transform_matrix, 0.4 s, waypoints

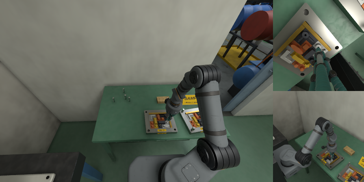R 459 -107 913, 0 0 -100, 0 -100 0, 4. Base. Camera 21 165 1695, 70 -3 -72, -4 -100 0
matrix: 1.000 0.001 -0.003 0.459 0.001 -1.000 0.002 -0.107 -0.003 -0.002 -1.000 0.913; gripper: 0.004
base: 0.000 0.000 0.000

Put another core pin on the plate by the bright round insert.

matrix: 1.000 0.001 -0.002 0.460 0.001 -1.000 0.002 -0.107 -0.002 -0.002 -1.000 0.905; gripper: 0.000
